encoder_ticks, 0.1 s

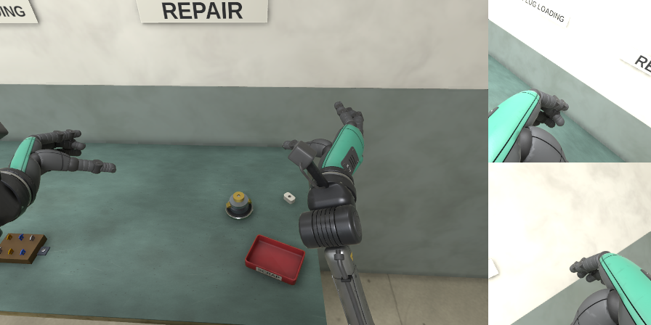R joints 4 36 28 142 8 -62 91, 488 -398 358, 95 18 -26, 28 -88 39, 96, tips 15 -12 123, 21 106 124, 4 106 125, -13 107 122, -28 104 102. L joints 83 36 -61 133 25 -94 136, 492 -1 354, 59 -67 -46, -77 -63 -7, 92, tips 15 12 123, 19 -106 124, 4 -85 123, -13 -91 122, -28 -98 105. Torso joints 241. Base. Camera 42 -210 687, 74 -9 -66, -14 -99 -2
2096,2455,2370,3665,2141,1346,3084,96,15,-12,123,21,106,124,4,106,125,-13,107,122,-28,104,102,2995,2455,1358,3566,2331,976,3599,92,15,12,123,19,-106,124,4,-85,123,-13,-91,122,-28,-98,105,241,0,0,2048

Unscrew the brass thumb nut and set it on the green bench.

2095,2455,2370,3665,2140,1347,3084,96,15,-12,123,21,106,124,4,106,125,-13,107,122,-28,104,102,2995,2455,1358,3566,2330,977,3599,71,15,12,123,16,-106,124,6,-43,79,-10,-39,70,-21,-36,73,241,0,0,2048
